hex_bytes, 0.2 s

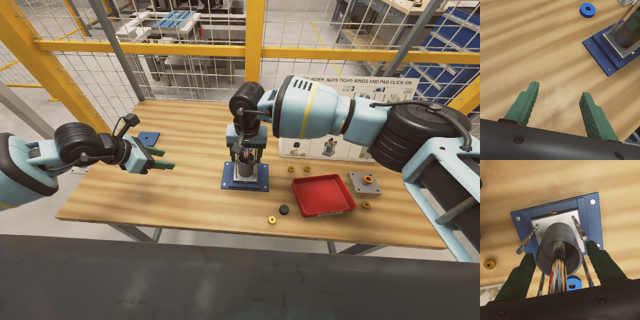R 19 450 364, 0 100 0, -100 0 6, 70. L -231 429 342, 48 77 42, 66 0 -75, 56. Base. Camera 558, 0 78 62, 100 0 0

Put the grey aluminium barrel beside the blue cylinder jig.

8027FD804800800800B4C8008008008008008007D1800800800
